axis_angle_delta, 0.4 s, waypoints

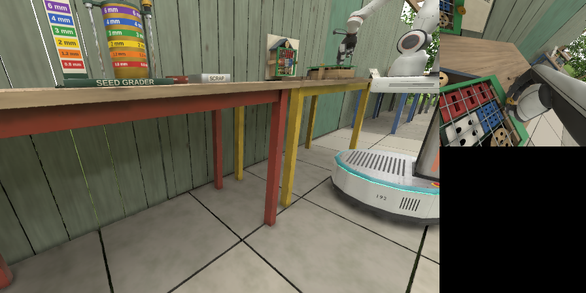R 447 -205 921, 0 -5 -100, 38 -92 5, 17, tips 22 47 176, 34 85 178, 9 86 178, -15 61 79, -31 59 72. Base. Camera 29 1580 807, 66 -67 -33, -71 -70 -2

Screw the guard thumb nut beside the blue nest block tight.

position: 0.1 -0.1 -0.1; rotation: -0.01 0.01 -1.00 43.2; gripper: 0.2; thumb: 0.1 1.3 -0.4; index: -0.2 -1.0 -0.3; middle: -0.1 -0.9 -0.4; ring: 0.0 0.0 0.0; little: 0.1 0.0 0.0
base: 0.0 0.0 0.0
